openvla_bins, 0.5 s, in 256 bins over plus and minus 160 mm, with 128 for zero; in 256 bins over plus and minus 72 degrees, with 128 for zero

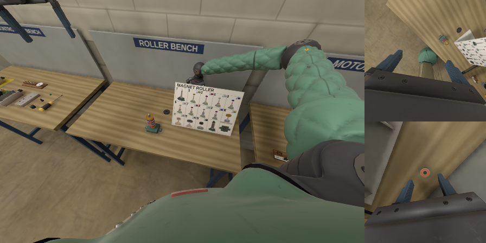R 117 -233 996, -1 60 80, -58 -66 49, 62. L -415 -270 380, 0 60 80, 95 -24 19, 110. Base. Head -18 53. Camera 733, 0 -60 -80

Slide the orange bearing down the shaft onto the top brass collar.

129 136 139 128 128 127 143 128 128 128 128 128 128 255 128 128 128 128 128
